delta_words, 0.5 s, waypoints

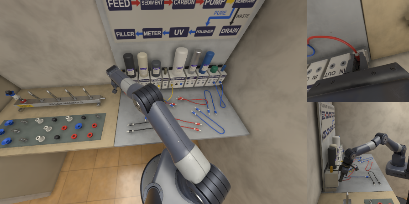R -234 595 563, -2 94 33, -100 1 -9, 13. Base. Head 23 54. Camera 678, 0 81 58, 100 0 0

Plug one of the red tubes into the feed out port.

R left 1 away 14 tipaway 2 close 13 B500500500 E499499
